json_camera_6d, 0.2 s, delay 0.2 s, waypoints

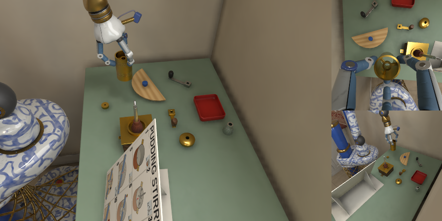R -140 -168 756, 22 59 78, -24 81 -54, 49, tips 0 -32 146, 29 17 146, -27 17 146. Base. Camera 699, 4 -66 -75
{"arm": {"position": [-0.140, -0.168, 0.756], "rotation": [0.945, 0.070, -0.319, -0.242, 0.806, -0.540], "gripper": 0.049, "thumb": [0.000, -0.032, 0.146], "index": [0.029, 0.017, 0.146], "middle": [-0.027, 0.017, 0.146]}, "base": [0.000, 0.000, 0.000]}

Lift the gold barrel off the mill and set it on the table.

{"arm": {"position": [-0.147, -0.099, 0.847], "rotation": [0.971, -0.022, -0.239, -0.116, 0.829, -0.547], "gripper": 0.034, "thumb": [0.000, -0.014, 0.140], "index": [0.009, 0.003, 0.137], "middle": [-0.010, 0.005, 0.138]}, "base": [0.000, -0.001, 0.000]}
